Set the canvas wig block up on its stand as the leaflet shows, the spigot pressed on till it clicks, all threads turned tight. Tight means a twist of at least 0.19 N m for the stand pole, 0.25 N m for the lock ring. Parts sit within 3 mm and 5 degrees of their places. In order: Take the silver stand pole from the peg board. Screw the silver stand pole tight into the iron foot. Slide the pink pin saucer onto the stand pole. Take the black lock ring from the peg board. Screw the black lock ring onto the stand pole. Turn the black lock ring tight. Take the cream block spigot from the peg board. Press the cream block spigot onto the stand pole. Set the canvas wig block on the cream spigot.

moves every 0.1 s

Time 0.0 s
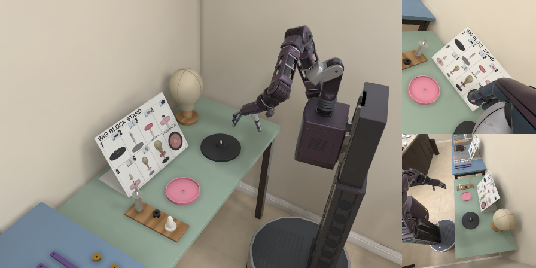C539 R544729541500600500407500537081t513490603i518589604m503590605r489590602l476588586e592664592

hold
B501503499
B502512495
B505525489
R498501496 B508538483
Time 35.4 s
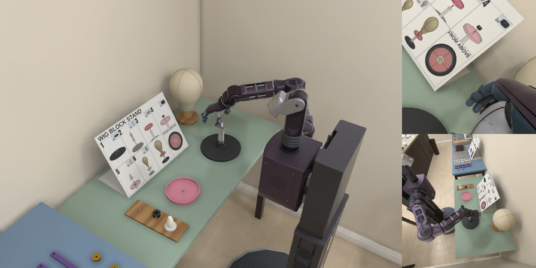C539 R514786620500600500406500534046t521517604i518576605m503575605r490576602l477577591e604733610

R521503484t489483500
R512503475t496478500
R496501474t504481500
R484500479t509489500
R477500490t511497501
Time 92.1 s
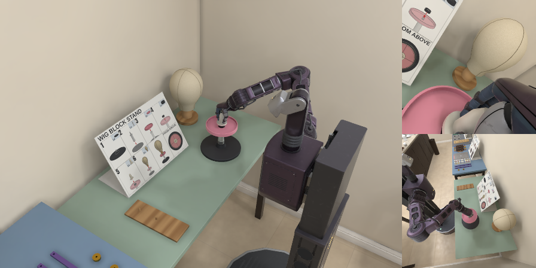C539 R524776613496600501442497582017t513523604i518553606m503552605r490546602l477547592e604718608

R500505499t503527489i499482492m501491496
R500507499t503528489i499480492m501490496r500498500l500499500
R500509499
R499511499i497482493
R499513500
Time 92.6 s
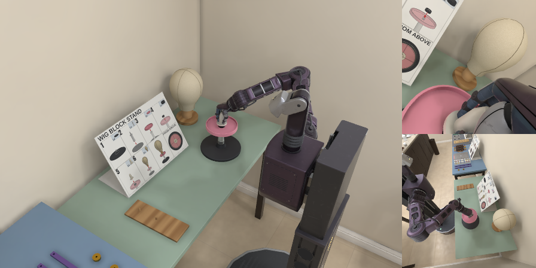C539 R524776612496600502442496582014t513524604i520550606m503552605r490544602l477546592e604718608

R500515500
R498501501500500500500
R500501501
hold
Rt505529488i500484493
R500502501500501499500
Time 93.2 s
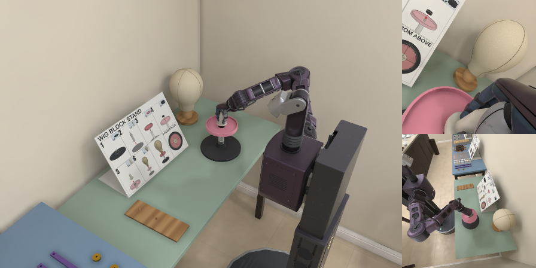C539 R524776612495600502442496581015t511524604i517550606m502553606r490544602l477546592e604718608

hold
hold
R501499500
R501496500
R500495500
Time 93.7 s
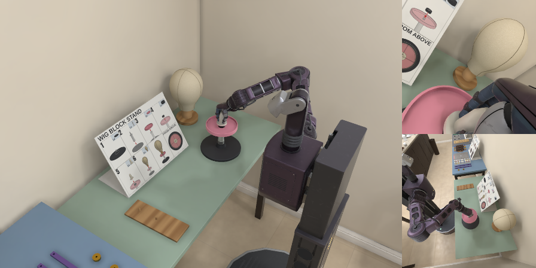C539 R524776612496600501442497582015t512525604i519551606m502553606r490544602l477546592e604718608

hold
hold
R500499499500500500500
hold
hold
hold
R500499499
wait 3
R500497500t503522492i498486495m501490497
R500496501t501509498i499495499m501496499
Rt500499500i500501500m500501500r500501500l500501500
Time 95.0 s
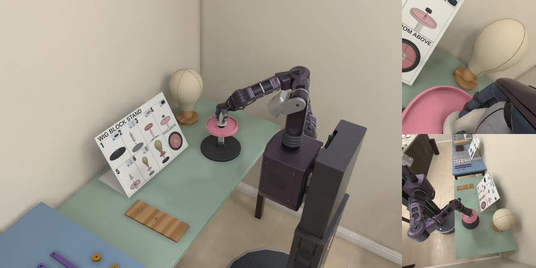C539 R524776612497600501442497582016t512523604i519551606m502553606r490544602l477546592e604718608

R500495500t500498500i500503500m500503500r500503500l500503500
R500489500t500496499i500505499m500505499r500506500l500506500
R500483499501500500500t500493499i500511499m500509499r500516500l500516500
R500477499t500493500i499509499m501507499r500513500l500514500
R500473498t500496501i499506500m501504500
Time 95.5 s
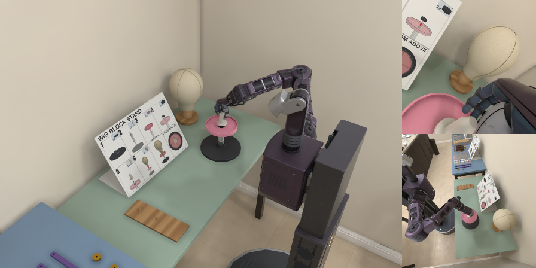C539 R524770613496600502442496582032t512516604i519561605m503561605r490557602l477559592e605716608

R500470499t500500501i499501500r500505500l500504499
R500470499
R500474499t501502500m500499500
R499479499
R500488499
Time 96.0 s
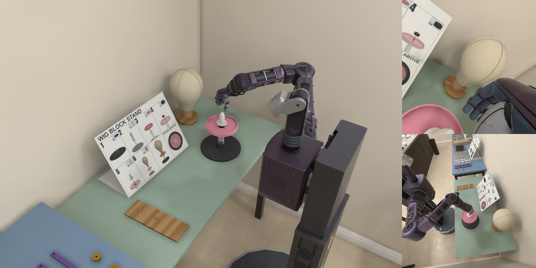C539 R524755613496600502443496582033t513516605i518562605m503562606r490562602l477563591e606712606

hold
hold
hold
B503498496
B511492486
R499500500 B523483471
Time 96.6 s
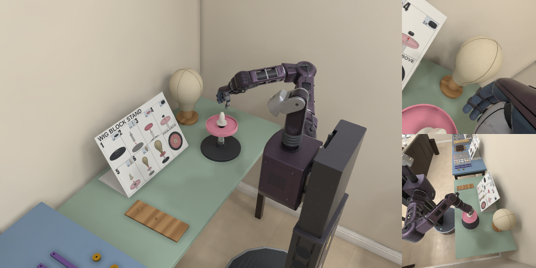C539 R526755614497600502444496583033t513516604i518562605m503562606r490562602l477563591e608712608

B533474457
B542467446
B547463439
B549461436
B548462437
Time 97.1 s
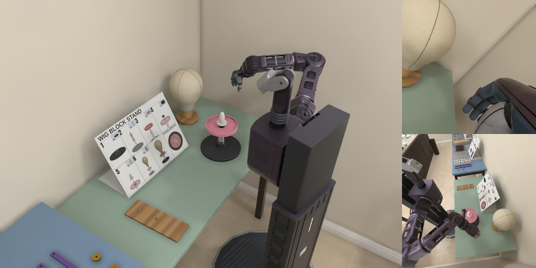C539 R546755655497600503463497593033t513516604i518562605m503562606r490562602l477563591e623712628

B542467445
B534473455
B525481468
B512491484
hold
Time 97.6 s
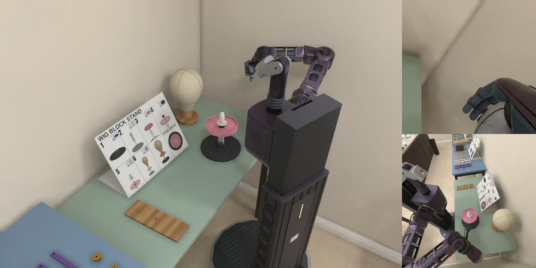C539 R561756675497600503474497597033t513516604i518562605m503562606r490562602l477563591e636712640

hold
hold
hold
hold
hold
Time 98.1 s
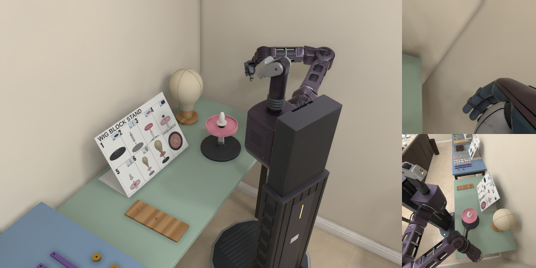C539 R561755674497600503474497597033t513516604i518562605m503562606r490562602l477563591e636712640

hold
R494499500499500502500m500501500r500501500l500501500
R487500502498499505500t500498500i500502500m500503500r500503500l500503500
R476500505497499510500
R467500506495499514500t500495500i500505500m500505500r500505500l500504500
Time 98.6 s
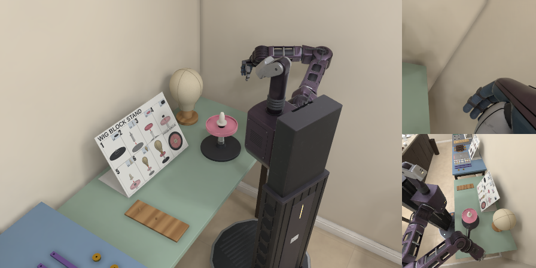C539 R554755675488599499474497596036t513515604i518564605m503564606r490564602l477566591e634712641

R460500507494498517500l500504500
R457500508493498519500t500495500i500505500m500505500r500505500l500505500
R456500509493498519500t500495500i500505500m500505500r500505500l500505500
R456500509493498519500t500495500i500505500r500505500l500504500
R456500509494498519500t500494500i500506500m500506500r500506500l501503500
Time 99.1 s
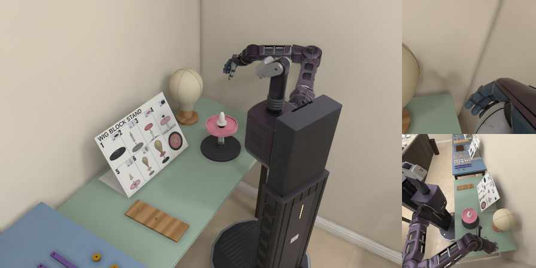C539 R531755680459590486470501595051t513508605i518571605m503571606r490572602l477573591e624713646

R456501508494499520500t500495500l500502500e478508509
R460505508494499520500t500493500i500506500m500507500r500506500l500504499e480510508
R465510506494498519500r500505500
R473518505493498519500t500493500i500506500m500506500r500507500l500505498
R480525504493498520500t500494500i500505500m500505500r500506500l500505498
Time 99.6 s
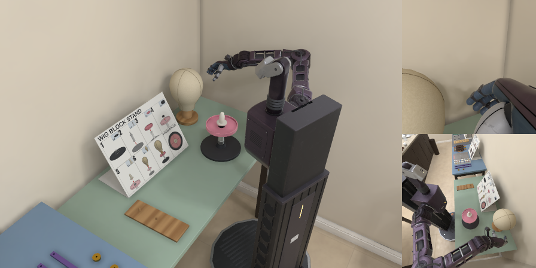C539 R513760683433570475467502594068t513499605i518579605m503580606r490580603l477578590e614720650

R489534503494499520500t500495500i500505500m500505500r500505500
R495541501494499519500t500496500i500504500m500504500r500504500l500503499
R499547500493498519500l500502499
R501548500493498519500l500502499
R502550500493498519500l500502499
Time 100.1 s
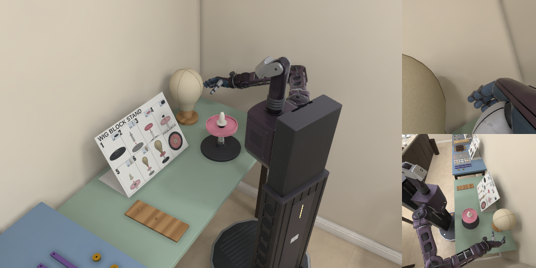C539 R510781684415541466463501593078t513494605i518585605m503584606r490585603l477583588e614741651

R501549499493499518500l500501500
R493546496494499518500
R485543493494499516500l500501500
R478532490496499512500
R474521488498500507500
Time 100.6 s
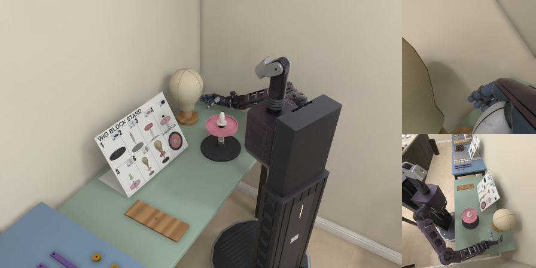C539 R504801681409514461460500592078t513494605i518585605m503584606r490585603l477584588e602761647

R477510489
R483504491
R491500495
hold
R500499499
hold
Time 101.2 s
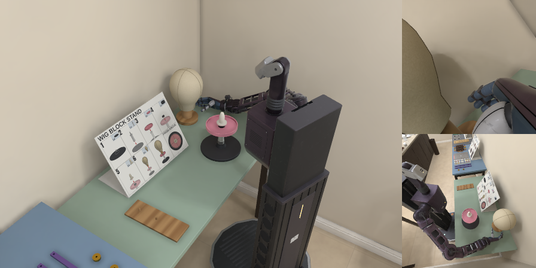C539 R498803678409512461461500592078t513494605i518585605m503584606r490585603l477584588e596766646

hold
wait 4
R495499497
R490499494
R484500492
R482502491
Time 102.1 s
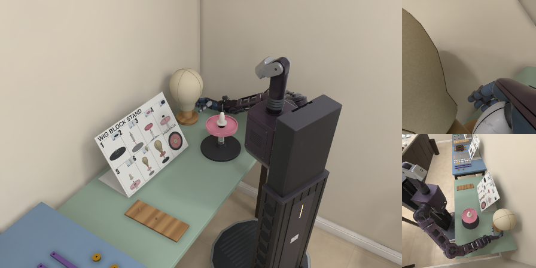C539 R493803676409512461461500592078t513494605i518585605m503584606r490585603l477584588e594766645

R480502490500499500500
R479501490
R479500490
R480501491t500504500i500495500m500496500r500497499l500496502
R484501492500501500500
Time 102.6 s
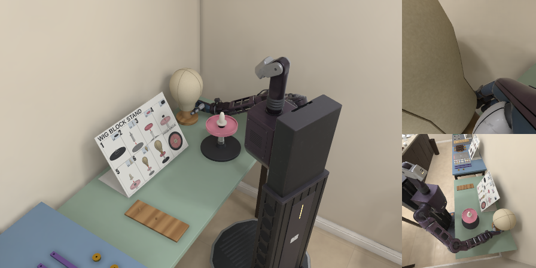C539 R483804672409512460460500592074t513496605i518582606m503583606r490584602l477582589e585769643

R487501493t500504500r500496500l500496502
R492500496500500500500t500504500i500496500m500496500r500495500l500496502
R497500498t500504500i500495500m500496500r500494500l500496502
Rt500504500m500496500l500496502
Rt500504500i500496500m500496500r500495500l500495501
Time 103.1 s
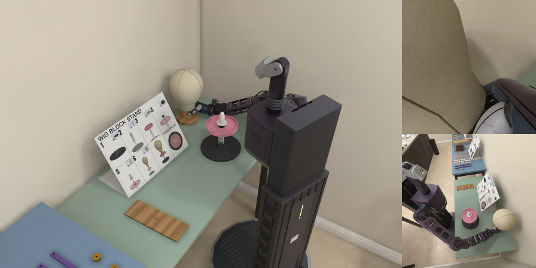C539 R481804671409512460460500592062t513501605i518576605m503577606r490577602l477576591e582770642

Rt500504500i500495500m500496500r500495500l500495500
Ri500495500m500495500r500495500l500495500
Rt500503500i500495500m500495500r500495500l500495500
Rt500503500i500495500m500495500r500495500l500495500
Rt500504500i500495500m500495500r500495500l500495500
Ri500495500m500495500r499500500l500501500
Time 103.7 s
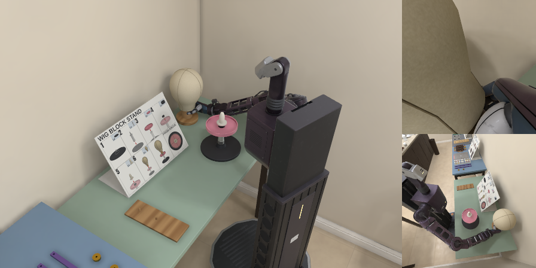C539 R481804671409512460460500592048t513507605i518567605m503568606r490569602l477567592e582770642

Rt500504500i500495500m500494500l500502500
Rt500499500i500499500m500497500
Rt501517498i500491499m500495498r500498500l500499500
Rt503534492i500482497m500491497r501496500l500498500
Rt504546483i499475493m500486496r501494500l500497500
R500497499i499475493m500486496r501493499l500497500
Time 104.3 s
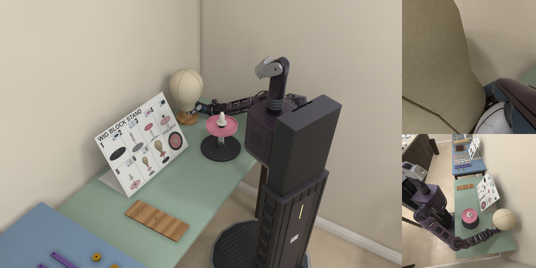C539 R481805671409512460460500592042t513512604i518566605m503567605r490569602l477568592e582770642

R500492499t504544482i499472491m501482495r500493499l500496500
R500484500m501482495
R500473499r500493499l501495500
R501462499
R501455499
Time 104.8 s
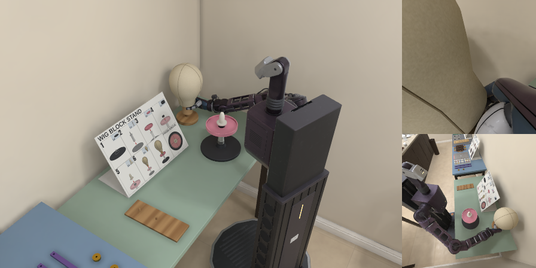C539 R481796671409512461460500592040t513513604i516565605m503566605r489568602l476567591e587768644

R500450499
R499450498
R499448497
R500449497
R501448498
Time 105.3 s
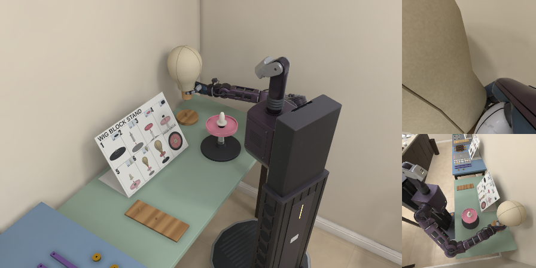C539 R480771671409513460460501592040t513513604i516565605m503565605r489567602l476567591e592770643

R501447499e499487507
R500448499
R500449499
R500449498
R500449498
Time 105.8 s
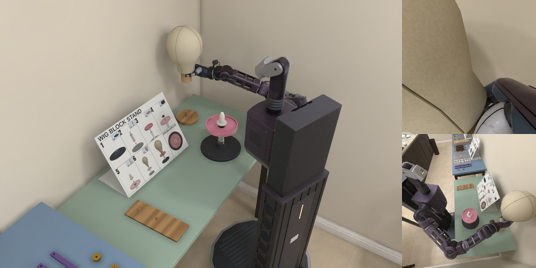C539 R481746671409512461460500592040t514513604i516565605m503565605r489567602l476567591e591762647

R500449498t502543483m501484495l501495500
R500449498
R500449498
R500449498
R500450496
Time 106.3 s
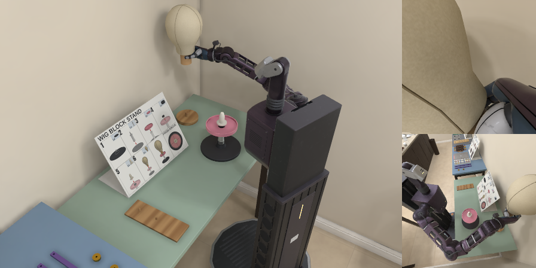C539 R481721671409512460460500592040t513512604i516565605m503565605r489567602l476567591e587749650

R499453493500499500500
R498460486500497500500
R496468478501496500500
R494478468501495501500
R492487459500494501500
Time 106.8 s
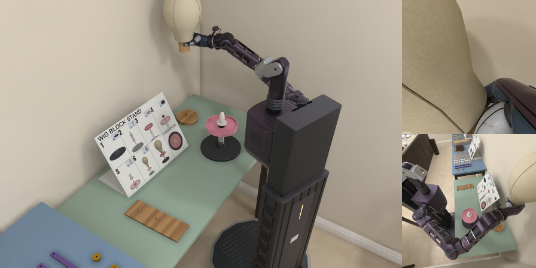C539 R479703663411512456455500590040t513513604i516565605m503565605r489567602l476567591e582739651

R491495454500493500500
R491498451501492500500
R491499450501492500500
R491499451500492500500t501543483l502495501
R491498451500492500500
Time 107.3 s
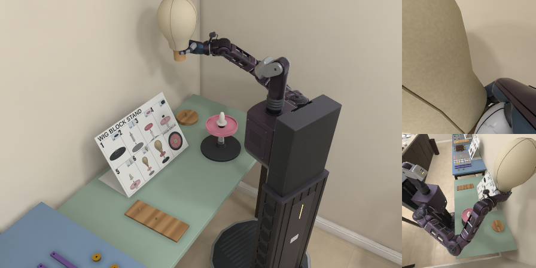C539 R475702640417512445445500583040t513512604i516565605m503565605r489567602l476567591e577740649

R492498451500492500500
R498499455500493500500i501473492l502497500
R507499462500492500500
R519499471501492500500
R531498480501492500500
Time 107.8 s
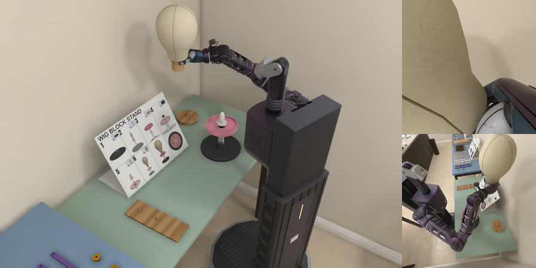C539 R476703619425512435434500575040t510512604i517564605m503566605r489568602l477569591e574741648

R541498486500492500500
R546498491500492500500t506544483i500474492l500495501
R548498493500492500500
R547498494500492499500
R548499494500492499500t508544483l500496500
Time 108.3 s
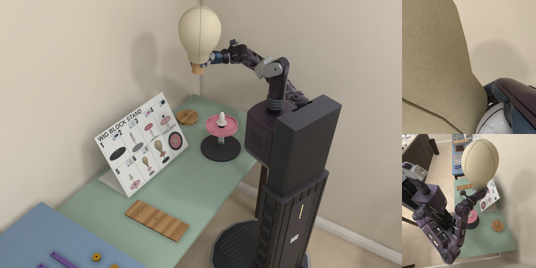C539 R496702615433512426426500567040t509512604i518564605m504566605r489569602l477569592e592742652

R547499494501492500500
R545502494501492500500
R541507495500492500500l499495501
R533516496500492500500
R523525497500492500500
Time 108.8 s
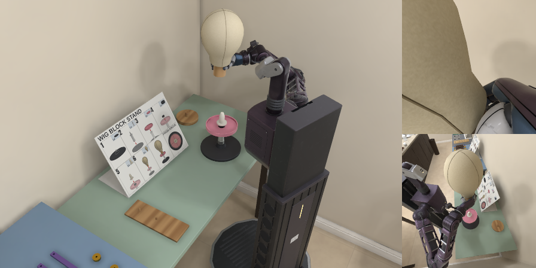C539 R519705612444512418418500557040t511512604i519564605m504566605r489568602l477569592e612747650

R513535498500492499500
R505543499500492499500t507544483l500497500
R500547500500492500500
R499547499500492500500
R499548499501492499500
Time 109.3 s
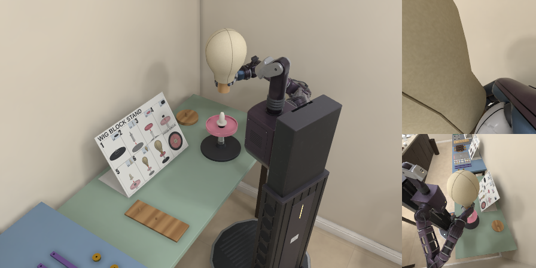C539 R525727611456511411410500544040t513512604i519564605m504565605r489568602l477568592e619763644

R499548499501492499500
R498544499500493500500
R499538499500494500500
R499528499501496500500
R500518498501497499500
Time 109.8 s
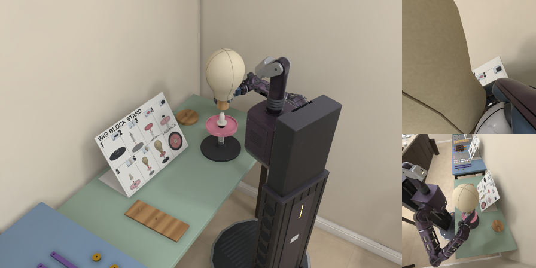C539 R525747611466511407406500534040t513512604i519564605m504565605r489568602l477568592e620776636

R500509498
hold
R499500499
hold
hold
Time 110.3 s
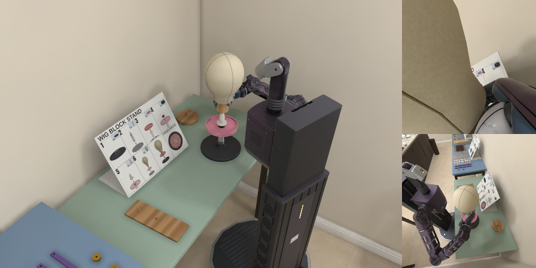C539 R524751611468512406405500532040t513512604i519564605m504565605r489568602l477568592e620777635

R499502499500500500500e502499499
R499507499e503502497
R499512498e503505495
R499514498500500500500e502507494
R499516498e503508493
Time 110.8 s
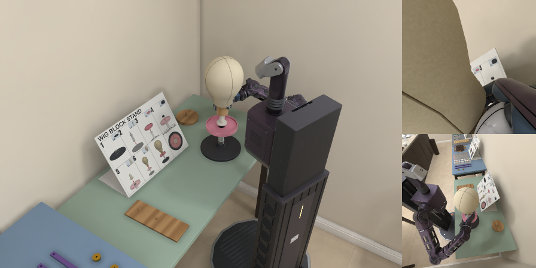C539 R524757611468512406405500532040t513512604i519564605m504565605r489568602l477568592e620779633

R499517498e503508493
R499518498e503508492
R499518499e503507493
R500517499
R500516499
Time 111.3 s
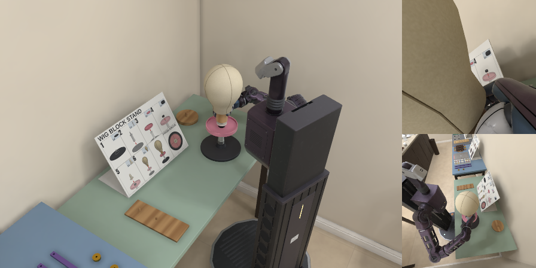C539 R524765611468511406405500532040t513512604i519564605m504565605r489568602l477568592e622783630

R500513499
R500509499
R500504499
hold
hold
R499499499
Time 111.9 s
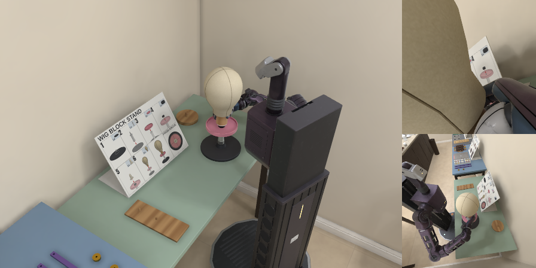C539 R524769611468512406405500532040t514512604i519564605m504565605r490567602l477568592e622785628

hold
hold
Rt505544483l500496500
hold
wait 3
R500501499t502533491i499481495m499489497r500495499l500497500
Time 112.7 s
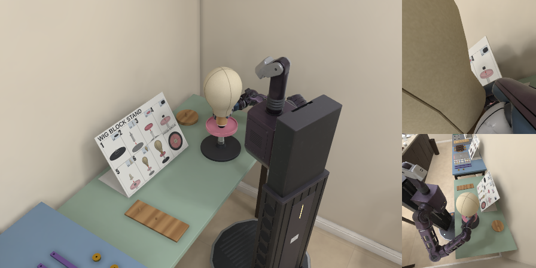C539 R524769611468512406405500532040t514512604i519564605m504565605r490567602l477567591e622785628

R500502499t500510499i500494499m500497499r500499500l500499500
Rt500499500i500501500m500501500r500501500l500501500
R500502500t500497500i500503500m501503500r500503500l500504500
R502501505t500495500i500505500m500505500r500505500l499506500
R504499512t499484500i499518500m500518500r500514500l499513498
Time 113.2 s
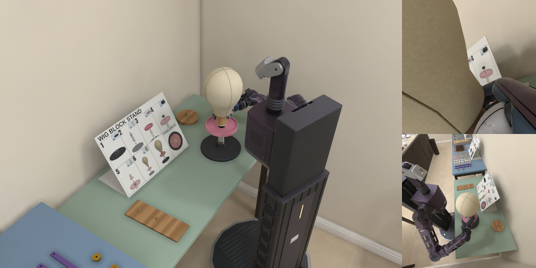C539 R524770612468512406405500532048t515508604i519568605m504569605r490570602l478571591e622785628

R506497520t498480499i499520499m499522499r500516500l499512497
R508497524t498487499i499515499m499514499r500511500
R509497527t499497500i499504499m499503499l500504498
R509496528t500503501i499499501
R508496527t500503501
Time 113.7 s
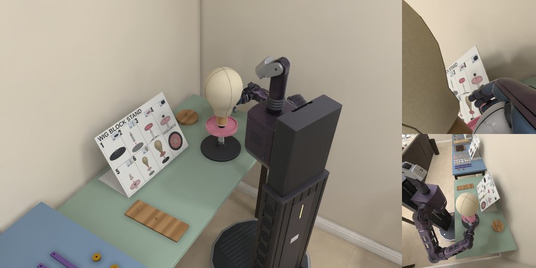C539 R528768623468512406405500532081t513491604i518586605m503586605r490585602l477582589e623782630

R508496525
R507497521
R506498517i500499500
R503499509
R500499503
